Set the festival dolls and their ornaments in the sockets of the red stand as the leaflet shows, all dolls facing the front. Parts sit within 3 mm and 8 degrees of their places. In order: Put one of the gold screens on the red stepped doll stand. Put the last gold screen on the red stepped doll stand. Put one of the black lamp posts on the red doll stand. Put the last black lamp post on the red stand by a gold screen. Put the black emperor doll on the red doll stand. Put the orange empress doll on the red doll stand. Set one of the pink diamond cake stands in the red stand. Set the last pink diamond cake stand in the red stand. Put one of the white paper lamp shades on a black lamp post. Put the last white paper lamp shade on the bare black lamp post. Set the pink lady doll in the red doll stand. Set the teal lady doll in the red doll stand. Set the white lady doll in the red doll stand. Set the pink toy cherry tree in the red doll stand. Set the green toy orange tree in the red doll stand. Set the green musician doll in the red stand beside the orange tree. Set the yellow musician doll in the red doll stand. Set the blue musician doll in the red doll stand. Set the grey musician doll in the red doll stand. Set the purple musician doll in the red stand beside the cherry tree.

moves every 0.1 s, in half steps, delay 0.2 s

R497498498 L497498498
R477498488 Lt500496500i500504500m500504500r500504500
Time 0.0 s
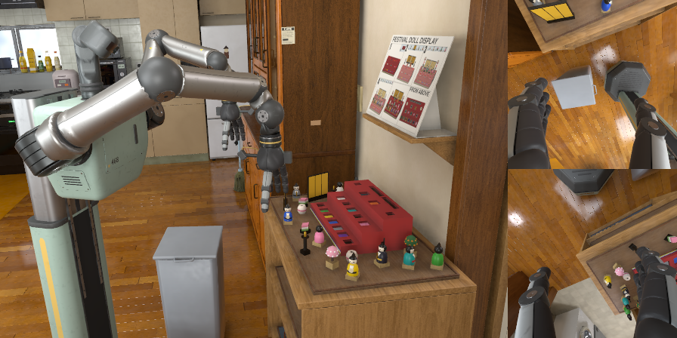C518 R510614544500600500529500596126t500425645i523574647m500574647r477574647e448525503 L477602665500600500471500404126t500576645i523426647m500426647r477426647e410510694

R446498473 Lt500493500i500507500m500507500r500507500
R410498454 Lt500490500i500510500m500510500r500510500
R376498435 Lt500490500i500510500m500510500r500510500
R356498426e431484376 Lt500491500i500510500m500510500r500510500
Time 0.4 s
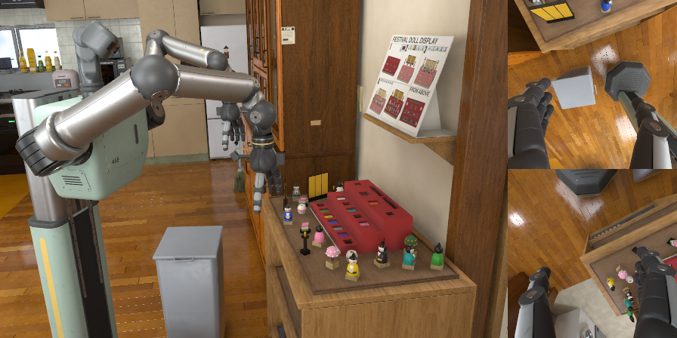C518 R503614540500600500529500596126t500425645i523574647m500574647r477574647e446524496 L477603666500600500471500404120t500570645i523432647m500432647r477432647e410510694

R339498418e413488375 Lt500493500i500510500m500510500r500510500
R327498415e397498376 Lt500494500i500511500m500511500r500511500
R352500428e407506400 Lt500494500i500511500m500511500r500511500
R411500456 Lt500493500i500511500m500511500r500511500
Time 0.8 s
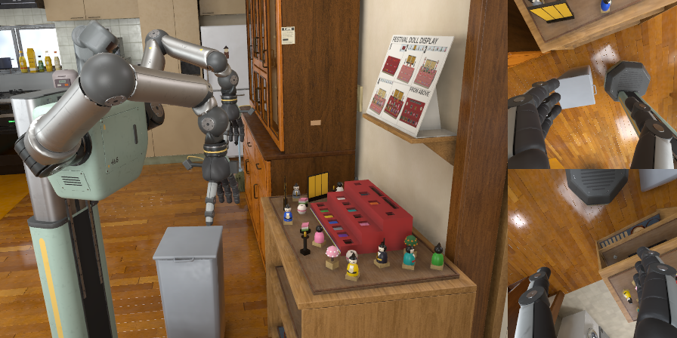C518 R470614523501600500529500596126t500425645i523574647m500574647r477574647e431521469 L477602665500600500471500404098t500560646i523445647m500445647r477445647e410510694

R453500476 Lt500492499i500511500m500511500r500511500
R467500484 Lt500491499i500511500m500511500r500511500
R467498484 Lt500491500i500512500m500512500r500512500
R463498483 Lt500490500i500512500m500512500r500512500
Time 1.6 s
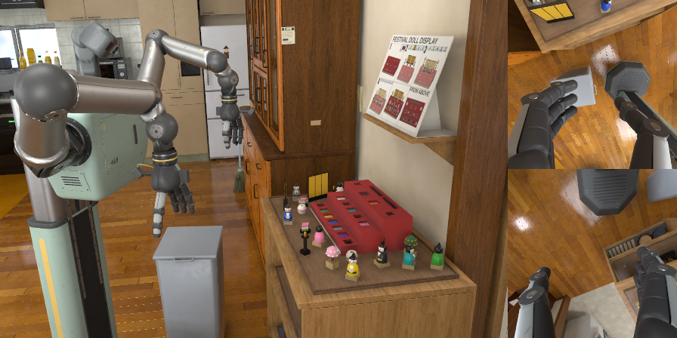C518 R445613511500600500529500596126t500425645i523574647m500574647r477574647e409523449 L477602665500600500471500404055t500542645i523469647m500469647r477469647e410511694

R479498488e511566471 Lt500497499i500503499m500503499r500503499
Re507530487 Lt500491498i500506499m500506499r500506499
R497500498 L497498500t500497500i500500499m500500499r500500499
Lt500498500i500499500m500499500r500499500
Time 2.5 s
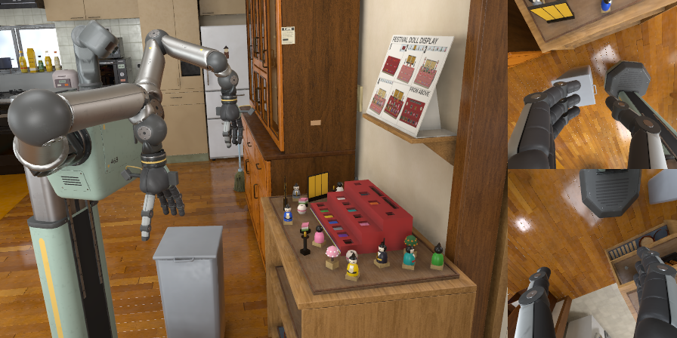C518 R439613508500600500529500596126t500425645i523574647m500574647r477574647e408534442 L477602665500600500471500404038t500529645i523474646m500474646r477474646e410510694

hold
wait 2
R498496499 L497494500
R498484499e500486500 L497484500e500484500
R498468499e500470500 L497468500e503468500
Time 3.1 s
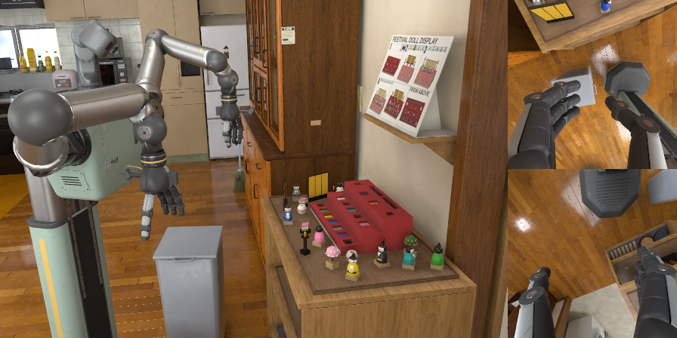C518 R439613508500600500529500596126t500425645i523574647m500574647r477574647e408534442 L477602665500600500471500404037t500529645i523474646m500474646r477474646e410510694

R497454500e500458500 L496454499e501458498
R497450500e499456502 L497448498e500456497
R498454499e500460500 L498452499e501458498
R497458498e500462500 L498458499e503460500
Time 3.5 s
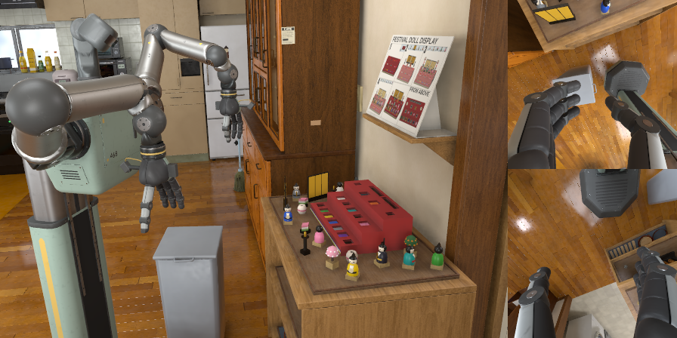C518 R439608508500600500529500596126t500425645i523574647m500574647r477574647e408528443 L477597665500600500471500404037t500529645i523474646m500474646r477474646e409504694

R496462499e500462500 L498462499e504462501
R497460500e500460500 L498460499e503460500
R497462500e503462500 L496460499e503462500
R498466499e503466500 L496464499e503464502
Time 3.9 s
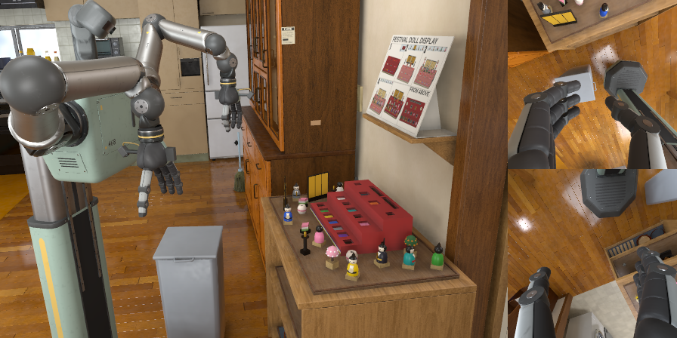C518 R439598508500600500529500596126t500425645i523574647m500574647r477574647e407519443 L477587665500600500471500404037t500529645i523474646m500474646r477474646e409495694

R498476499e506470499 L497474500e508468506
Le508482503
R497498500 L498498499
hold
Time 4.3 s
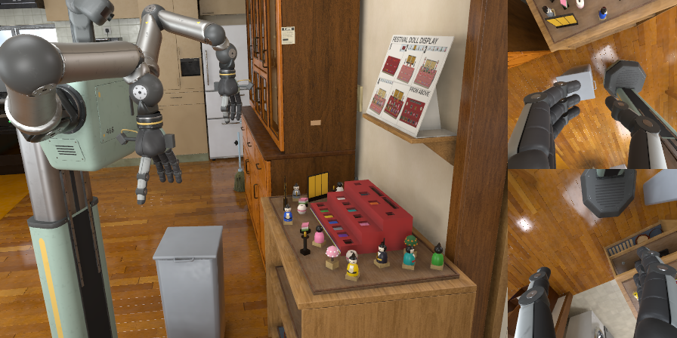C518 R439590508500600500529500596126t500425645i523574647m500574647r477574647e408511442 L477579665500600500471500404037t500529645i523474646m500474646r477474646e409487694

hold
hold
B501500500
B506500499
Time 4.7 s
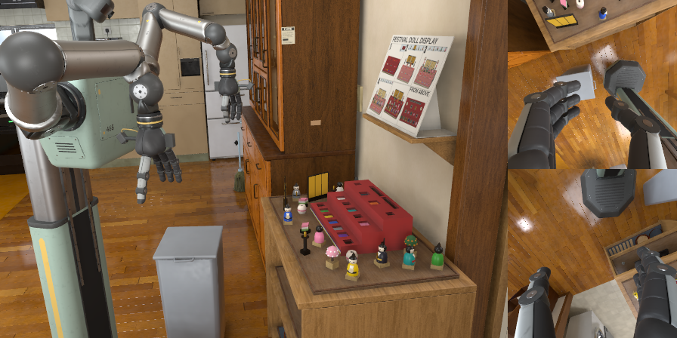C518 R439590508500600500529500596126t500425645i523574647m500574647r477574647e408510442 L477579665500600500471500404037t500529645i523474646m500474646r477474646e410487694

B515499497
R502500497 B526499496
B535498495
B543498493
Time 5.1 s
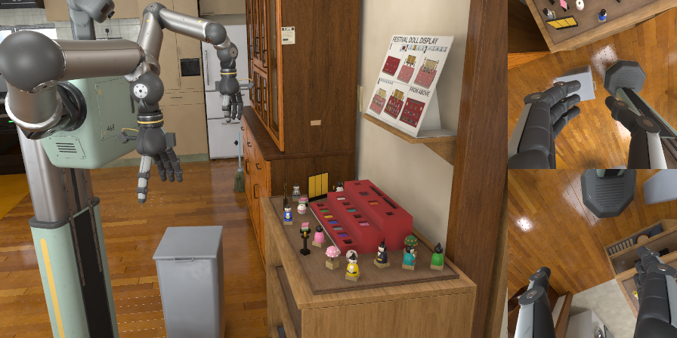C518 R441589507500600500529500596126t500425645i523574647m500574647r477574647e411510441 L479578664501600500471500404037t500529645i523474646m500474646r477474646e413487693

B549498492
B554498491
B556497491
B557497490
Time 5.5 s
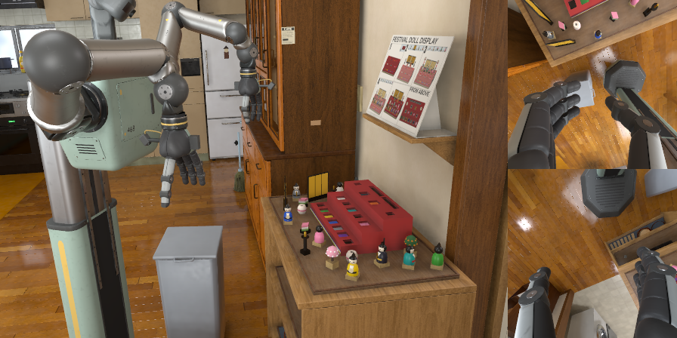C518 R458590499500600500531500595126t500425645i523574647m500574647r477574647e425510435 L499579656500600500469500405037t500529645i523474646m500474646r477474646e433487686

B556497491
B553497491
B548498492
B542498493
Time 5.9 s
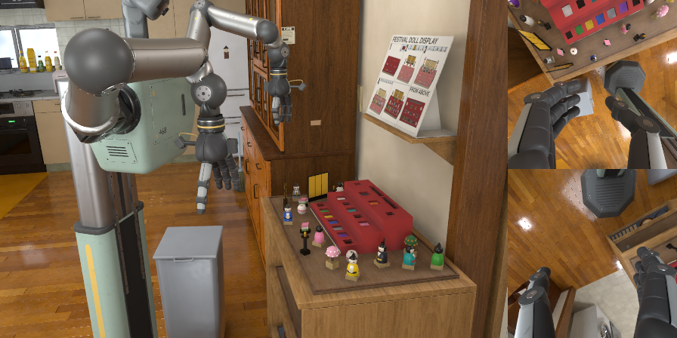C518 R480590488500600500534500594126t500425645i523574647m500574647r477574647e445510425 L526579643500600500466500406037t500529645i523474646m500474646r477474646e460487676

B534499495
B524499496
B515499497
hold
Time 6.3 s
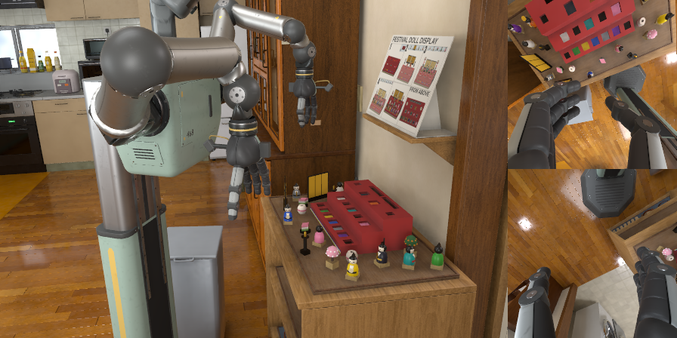C518 R496590479499600500536500593126t500425645i523574647m500574647r477574647e459510417 L545579633500600500464500407037t500529645i523474646m500474646r477474646e479487668

hold
hold
hold
hold
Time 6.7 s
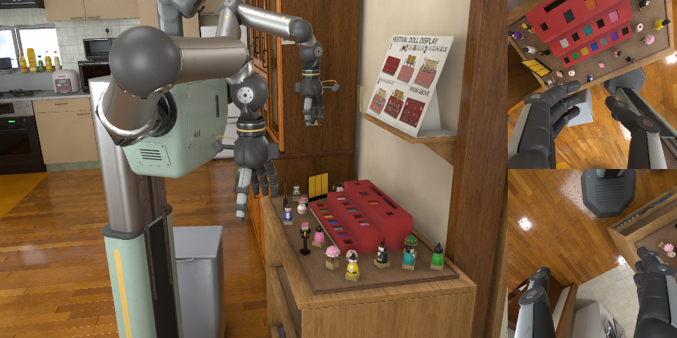C518 R498590478500600500536500593126t500425645i523574647m500574647r477574647e462510415 L548579632500600500464500407037t500529645i523474646m500474646r477474646e483487666

hold
hold
hold
hold
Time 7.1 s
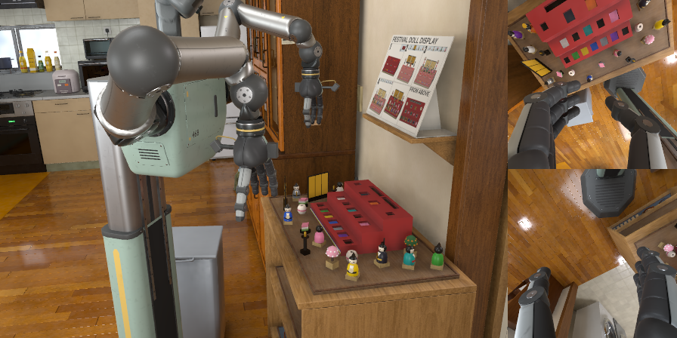C518 R499590478500600500536500593126t500425645i523574647m500574647r477574647e462510415 L549579632500600500464500407037t500529645i523474646m500474646r477474646e484487666

hold
hold
L500500503500496500500
L500502510500486497500
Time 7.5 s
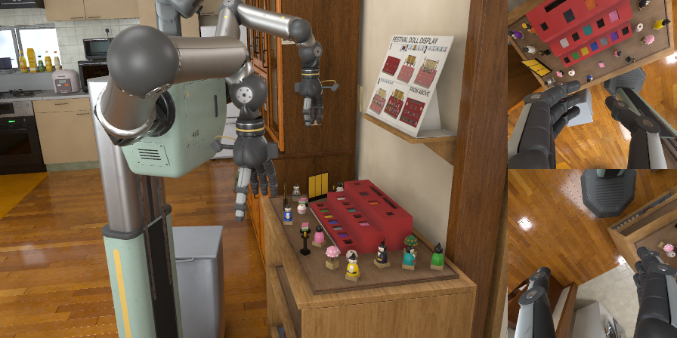C518 R498590478500600500536500593126t500425645i523574647m500574647r477574647e462510415 L548579632500600500464500407037t500529645i523474646m500474646r477474646e483487666

L500504520500474497500
L499506532498462496500
L500510542499452494500
L501514550497440493500
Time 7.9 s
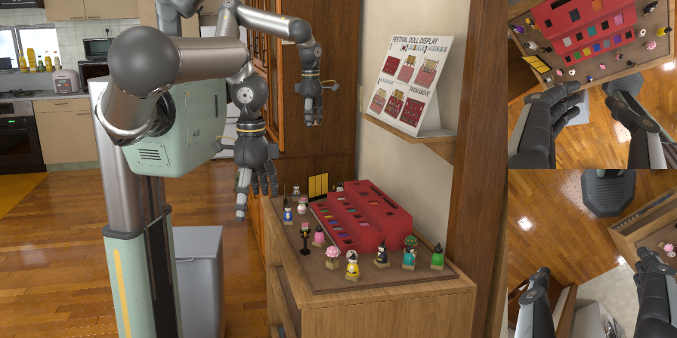C518 R498590478500600500536500593126t500425645i523574647m500574647r477574647e462510415 L549579634501600500474500403037t500529645i523474646m500474646r477474646e482488667

L499520556496430495500
L494526563496422495500e475534524
L489534566495416496500e474542528
L485540565494412498500e476546527
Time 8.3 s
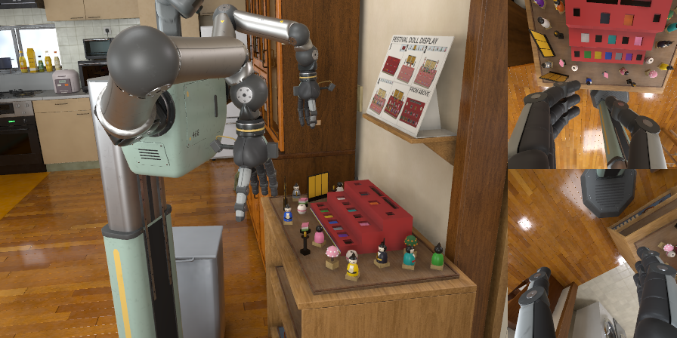C518 R498590478500600500536500593126t500425645i523574647m500574647r477574647e462510415 L550583645506600499518498402037t500529645i523474646m500474646r477474646e477493671

L480546565496410499500e477546525
L477552562496410499500e478548524
L473558557496412502500e481550523
L469560549495414504500e483550520
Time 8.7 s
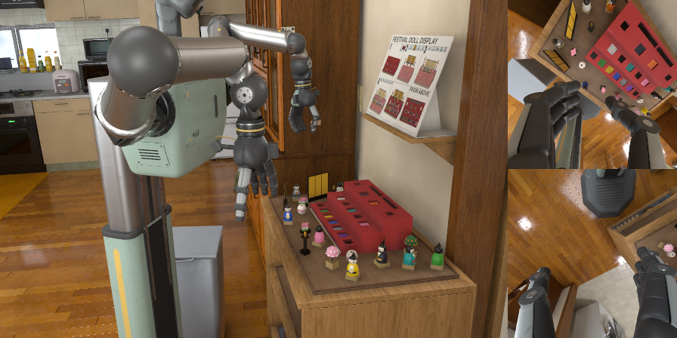C518 R498590478500600500536500593126t500425645i523574647m500574647r477574647e462510415 L547592660508600499575493434037t500529645i523474646m500474646r477474646e471502677

L468560541496418505500e484548518
L467560535498424506500e488546516
L467556528498432506500e491544513
L470550521498440506500e492540511
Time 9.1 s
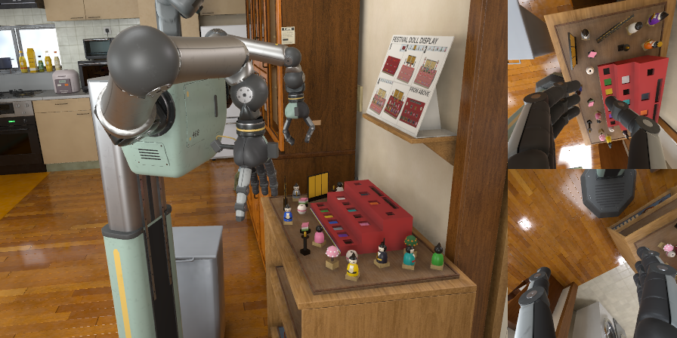C518 R498590478500600500536500593126t500425645i523574647m500574647r477574647e462510415 L541606671506600499600494495037t500529645i523474646m500474646r477474646e467513682

L474544516501450506500e499534509
L477536511501460506500e500528507
L483528507500470503500e499522504
L486518505500480503500e500512503
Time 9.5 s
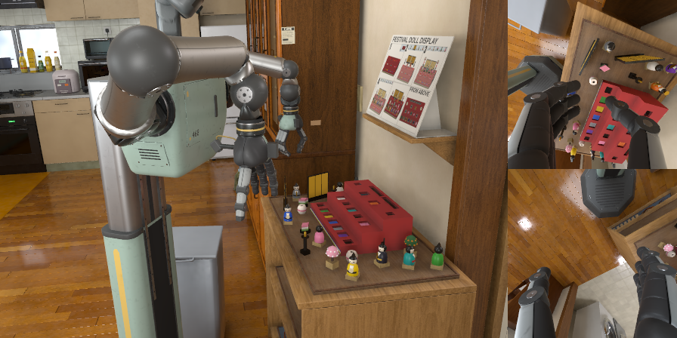C518 R498590478500600500536500593126t500425645i523574647m500574647r477574647e462510415 L535618677502600500592498540037t500529645i523474646m500474646r477474646e465522684

L492506501502490501500
L496500499
L498498499500500500500
hold
